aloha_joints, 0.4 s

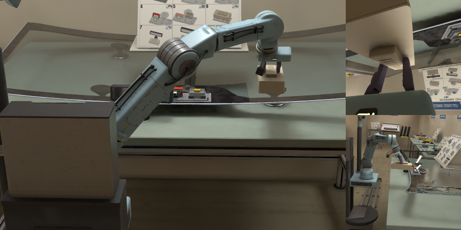R joints 76 39 28 51 -20 88 -79, 423 -545 1064, 50 -4 -87, 7 100 -1, 35. Torso joints 373. Base. Camera -1383 -354 1632, 92 6 -38, 6 -100 -1
[1.319, 0.683, 0.487, 0.894, -0.344, 1.529, -1.378, 0.49, 0.373, 0.000, 0.000, 0.000]

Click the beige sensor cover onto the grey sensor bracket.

[1.193, 0.494, 0.390, 1.126, -0.289, 1.280, -0.895, 0.36, 0.373, 0.000, 0.000, 0.000]
